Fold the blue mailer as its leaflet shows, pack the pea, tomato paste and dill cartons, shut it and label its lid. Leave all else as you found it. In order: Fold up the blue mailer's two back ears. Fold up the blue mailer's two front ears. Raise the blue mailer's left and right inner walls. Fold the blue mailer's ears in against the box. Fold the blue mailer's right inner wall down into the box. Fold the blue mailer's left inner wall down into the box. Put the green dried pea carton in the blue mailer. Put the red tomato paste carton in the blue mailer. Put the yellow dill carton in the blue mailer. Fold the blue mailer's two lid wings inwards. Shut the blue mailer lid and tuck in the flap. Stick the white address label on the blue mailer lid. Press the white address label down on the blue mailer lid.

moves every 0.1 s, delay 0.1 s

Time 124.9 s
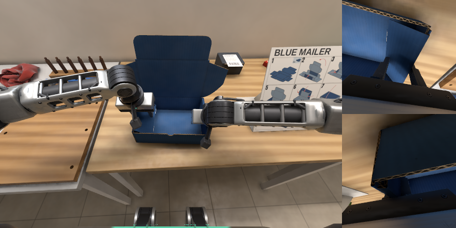C552 R531615334502585553400501504010e599555290 L473608334504595532400503504046e403555293 E500552

L493514505517500501490
R500510499501499500500 L493512503514500499477
L491510502508500500500
L495512500502500500490
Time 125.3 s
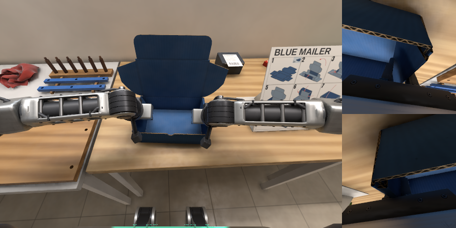C552 R531615334503585553400501504010e599554290 L470612336502585553400500504018e399557290 E500552

L496511500
L498510500498500500497
hold
hold
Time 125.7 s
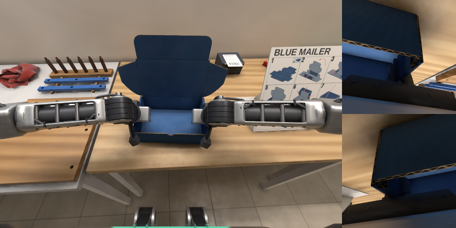C552 R531615334502585553400501504010e599555290 L468613336502584554400500504009e398557289 E500552

hold
hold
hold
hold
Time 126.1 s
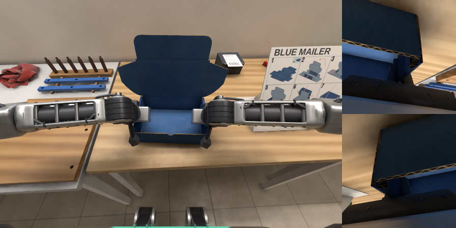C552 R531615334502585553400501504010e599555290 L468613336502584554400500504009e398557289 E500552

hold
hold
hold
R500510498 L499509500
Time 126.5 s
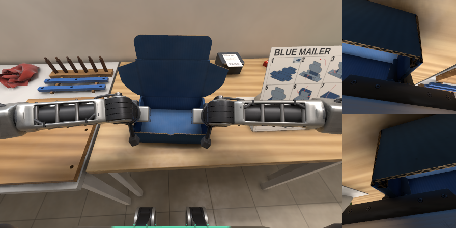C552 R531615334502585553400501504010e599555290 L468613336502584554400500504009e398557289 E500552

R500510498501500501500 L499511500
L499514500498500500496
R500511498 L499517500498500500497
R500513498 L499517499
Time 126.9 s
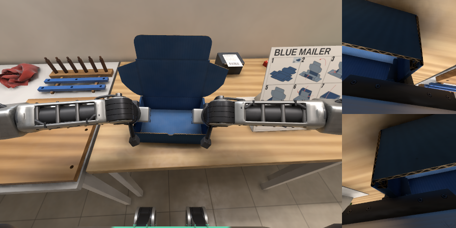C552 R531615334502585553400500504010e599555290 L468613336502584554400500504009e398558289 E500552

R500516498 L499520499
R500517498 L499522499
R500518498 L499523499
hold
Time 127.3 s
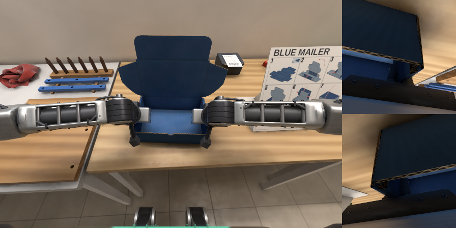C551 R531615335502585553400500504010e599555290 L468614337502583555400500504009e398559289 E500552

R500518498
hold
R500518498501500500510 L499522499497500500503
R500517498
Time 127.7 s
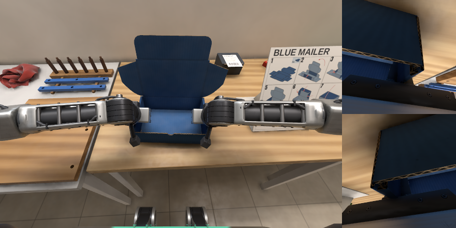C551 R531615335502585553400500504010e599555290 L468614337502583555400500504008e398559289 E500552

L499519500
R501515499 L499515501
R501514499502500499504 L498513502502500501512
R501509499 L499508502502500501500
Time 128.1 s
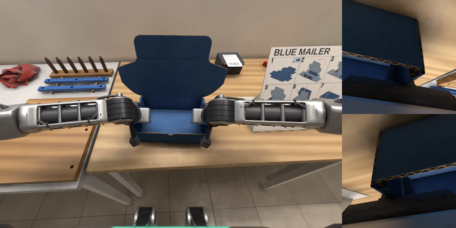C552 R531615334501586551400499504024e599555290 L469615336503586551400501504023e398558289 E500552

R500503499503500499504 L499503502502500501504
R500498499 L499497502
R500493499 L499493502
R501494500503500499500 L499494502
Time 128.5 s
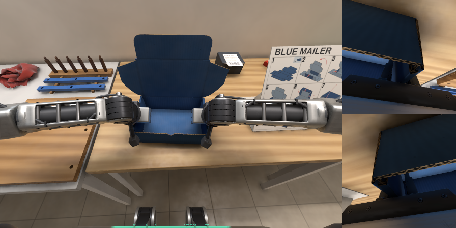C552 R531614332501586551400499504028e599554289 L469614335503586552400500505028e398558288 E500552

hold
hold
hold
hold
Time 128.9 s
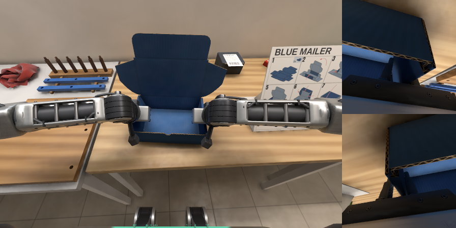C552 R531613333502585553400500504028e599554289 L468613335503585553400500505028e398558288 E500552

hold
hold
L500502500
hold
L500501500
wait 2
R497504500500500500497e497499503 L496503501500499500497e499497500
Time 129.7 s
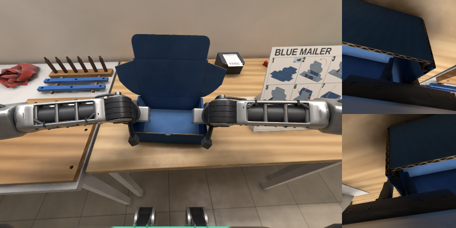C552 R531613333502585553400500504028e599554289 L468613335503585553400500505028e398558288 E500552

R494506500500500500496 L494506502500499500496
R495504500500500500497 L495505502500500500497
hold
R499502500500500500497 L498504500500500501497
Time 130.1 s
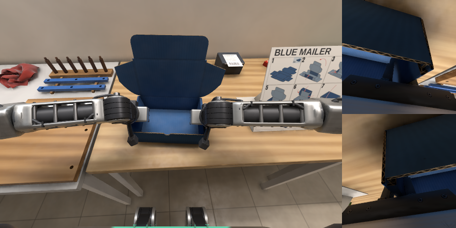C552 R529614333502585553400500504022e597555290 L467614336503585553400501504022e397557288 E500552

hold
R500501500500500500497 L499503500500500500497
hold
R501502500500500500497 L500503500500500500497
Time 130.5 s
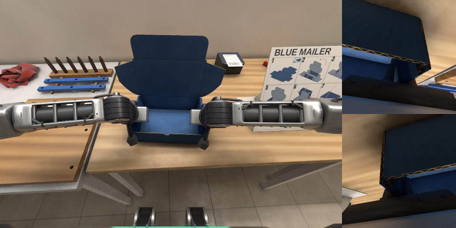C552 R529614333502585553400500504016e598555290 L467614336502585553400500504017e397557288 E500552

hold
R502502501500500499497 L500503500501501501497
hold
R502501501500500500497 L500503500500500500497
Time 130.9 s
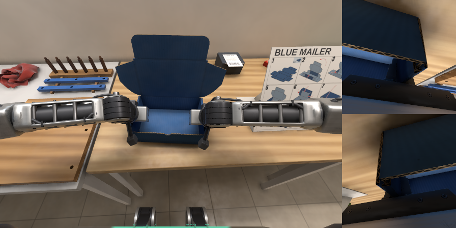C552 R529615333502585553400500504011e597555290 L467614336502585553400500504012e397557288 E500552

hold
R500501500 L500503500501500500497
hold
hold
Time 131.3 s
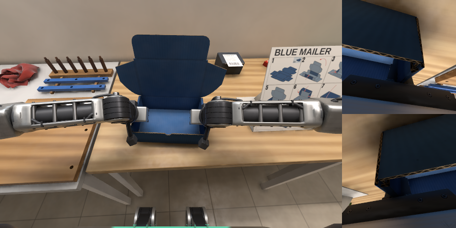C552 R529615333502585553400500504009e597555290 L467614336502585553400500504008e397557287 E500552

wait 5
R500503500501500500500 L500505500
R500505500 L500507500
R500508500500500500500 L500510500
R500510500 L500513500500500500500
L500516500
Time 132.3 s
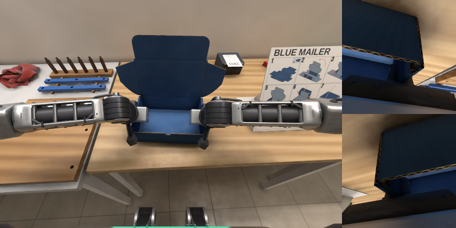C552 R529615334502585553400500505009e597555291 L467614337502585553400500505009e397557288 E500552

L500519500
L500521500
L500523500
hold
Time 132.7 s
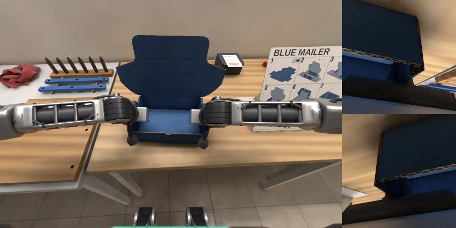C551 R529615334502585553400500505009e597555291 L467615337502584554400500505009e397558288 E500552

L500523500499500500500
hold
hold
hold
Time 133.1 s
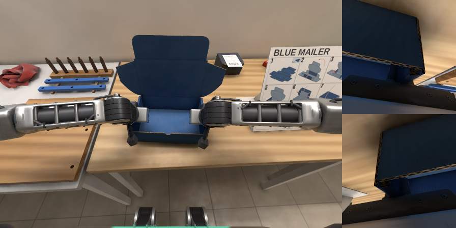C551 R529615334502585553400500505009e597555291 L467615337502584554400500505009e397558288 E500552

hold
R500510500500500500503 L500521500499500500503
hold
L499520500
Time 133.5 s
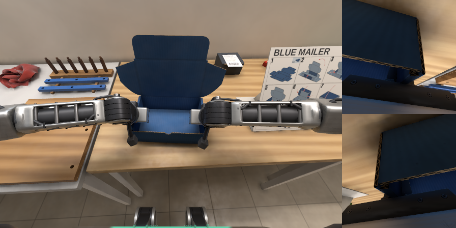C552 R529615333502585553400500505012e597555291 L467615337503585552400500505012e397558288 E500552

R501508501501500500512 L499516501501500500512
R501507501 L499510501
R501504501501500499504 L499503502503500501504
R501499501 L499497502
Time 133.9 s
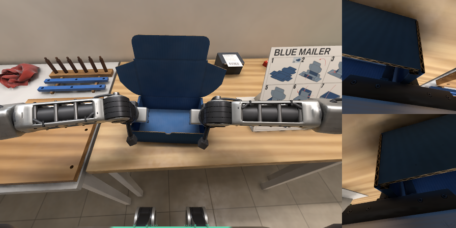C552 R529615333502586551400500505028e597555290 L467615336503586550400500505028e397557288 E500552

R501494501 L500493502
R500494501 L500493501
R500497501502500500500
hold
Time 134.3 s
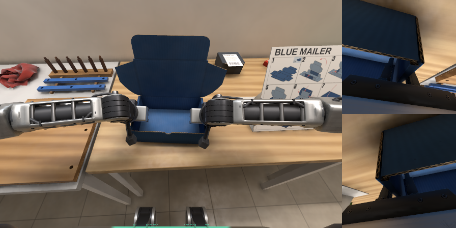C552 R529613333502585553400500505028e598554290 L467613336503585553400500505028e396557287 E500552

hold
R500488498 L501490498
R500475496 L501477496e498488504
R500464494e504482504 L500466495
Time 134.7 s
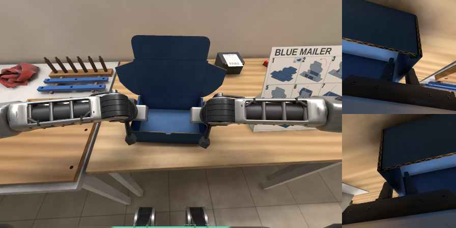C552 R529608332502585553400500504028e598552290 L467608335503585553400500505028e396554288 E500552

R501458492e504479504 L500462493
R504455490499500500500e507479501 L500465493
R509456488e509478498 L500473493
R513458488498499500500e513477494 L500486496
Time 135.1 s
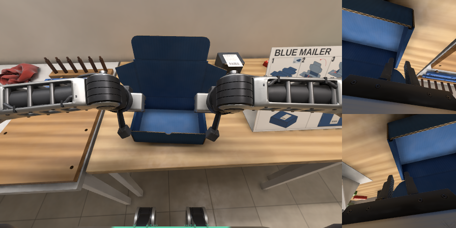C552 R531589327502585553400500504028e602543291 L467593332503585553400500505028e394548289 E500552

R516459488497499500500e514476491 L500496499
R517459487497499500500
R518459487497499500500
R518459488
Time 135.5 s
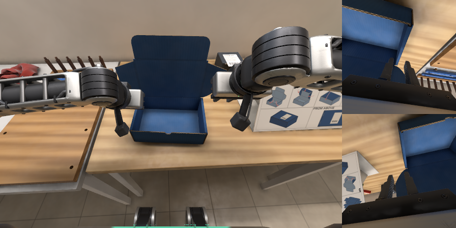C552 R538570322501587549400500502028e609533285 L467592332503585553400500505028e394547289 E500552

R517459488498500500500
R517459487497500499500
R518458487497499499500
R518458488497499500500
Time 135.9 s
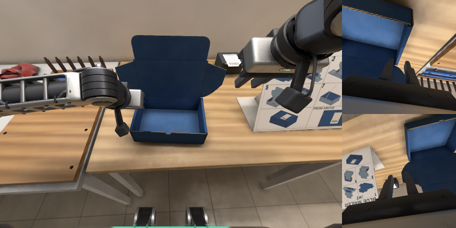C552 R546551316501589546400500501028e613524279 L467592332503585553400500505028e394547289 E500552

R517460488497499500500e510478483
R515466489497500500500e506478485
R511474491498500500500e504485489
R506486496
